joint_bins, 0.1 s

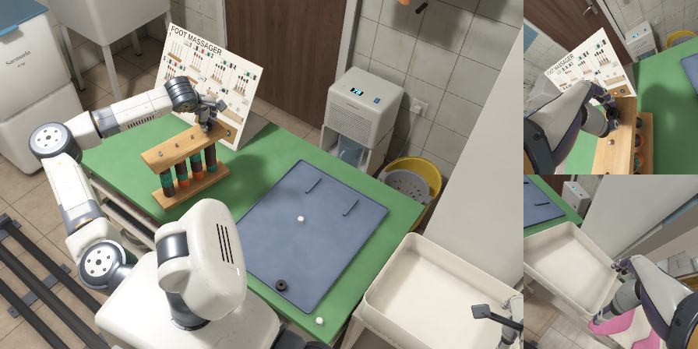R joints -33 69 76 117 86 -97 7, 354 -518 272, 0 0 -100, 100 0 0, 96, tips 15 -12 123, 21 106 124, 4 106 125, -13 107 122, -28 104 102. L joints 107 62 -98 98 71 -71 50, 614 352 221, -1 1 -100, -98 -19 0, 21, tips 15 -28 124, 23 -64 125, 6 -65 125, -10 -43 56, -22 -42 51. Torso joints 672. Base. Camera -203 -269 1186, 57 31 -76, 48 -88 0

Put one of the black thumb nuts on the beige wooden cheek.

128 128 128 128 128 128 128 255 128 128 128 128 128 128 128 128 128 128 128 128 128 128 128 122 130 135 118 155 137 75 17 128 128 128 128 128 128 128 128 128 128 128 128 128 128 128 128 128 128 128
